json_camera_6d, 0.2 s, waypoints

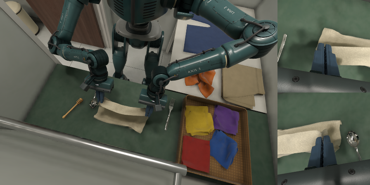R -180 34 601, -14 76 64, -97 -22 4, 2. L 43 98 591, -16 74 65, -96 -26 5, 2. Base. Camera 1530, 5 -36 -93
{"right": {"position": [-0.180, 0.034, 0.601], "rotation": [-0.171, 0.614, -0.770, -0.975, -0.219, 0.041], "gripper": 0.002}, "left": {"position": [0.043, 0.098, 0.591], "rotation": [-0.206, 0.616, -0.761, -0.965, -0.257, 0.054], "gripper": 0.002}, "base": [0.000, 0.000, 0.000]}

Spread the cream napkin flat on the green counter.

{"right": {"position": [-0.173, 0.019, 0.633], "rotation": [-0.181, 0.661, -0.728, -0.975, -0.218, 0.045], "gripper": 0.005}, "left": {"position": [0.050, 0.083, 0.622], "rotation": [-0.217, 0.662, -0.718, -0.965, -0.256, 0.055], "gripper": 0.000}, "base": [0.000, 0.000, 0.000]}
